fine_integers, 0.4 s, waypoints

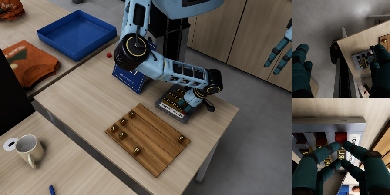R 315 -178 59, -39 -16 -91, 38 -92 -1, 4, tips 18 -10 132, 19 10 132, -19 5 130, -19 -5 130. L 511 38 361, 0 0 -100, 0 -100 0, 112, tips 19 66 131, 19 -66 131, -19 -66 131, -19 66 131. Base. Camera 811 -626 836, -59 32 -75, 47 88 0
31523,-17844,5931,29367,5830,-6477,391,1812,-986,13151,1857,1025,13215,-1857,503,12997,-1857,-538,12991,51063,3815,36061,-31401,-4,32,11170,1857,6611,13104,1857,-6612,13102,-1857,-6611,13102,-1857,6615,13100,0,0,0

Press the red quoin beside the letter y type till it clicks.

31512,-17821,4864,29365,5824,-6470,0,1837,697,12359,1857,-1581,11795,-1857,-1403,11878,-1857,1362,11868,51047,3821,36063,-31400,-4,35,11170,1857,6611,13104,1857,-6612,13102,-1857,-6611,13102,-1857,6615,13100,-2,11,2
